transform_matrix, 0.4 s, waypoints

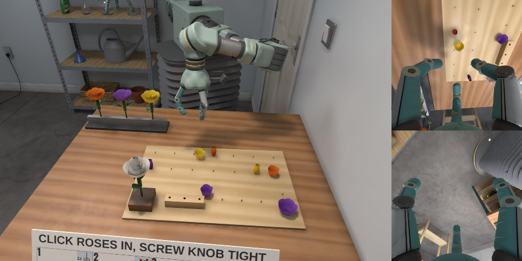R 348 -399 344, 0 0 -100, 0 100 0, 142, tips 0 -82 147, 71 41 147, -71 41 147. L 231 581 199, 3 9 -100, -15 99 8, 64, tips 0 40 147, 34 -20 147, -34 -20 146. Base. Camera 492 1307 672, -28 -76 -58, -94 34 0
right matrix: -1.000 0.000 -0.001 0.348 0.000 1.000 0.002 -0.399 0.001 0.002 -1.000 0.344; gripper: 0.142; thumb: 0.000 -0.082 0.147; index: 0.071 0.041 0.147; middle: -0.071 0.041 0.147
left matrix: -0.989 -0.147 0.026 0.231 -0.144 0.986 0.088 0.581 -0.039 0.083 -0.996 0.199; gripper: 0.064; thumb: 0.000 0.040 0.147; index: 0.034 -0.020 0.147; middle: -0.034 -0.020 0.146
base: 0.000 0.000 0.000

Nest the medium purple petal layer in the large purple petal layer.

right matrix: -1.000 0.000 0.000 0.348 0.000 1.000 0.002 -0.399 0.000 0.002 -1.000 0.343
left matrix: -0.940 0.340 0.016 0.172 0.338 0.923 0.183 0.707 0.047 0.178 -0.983 0.176; index: 0.033 -0.020 0.147
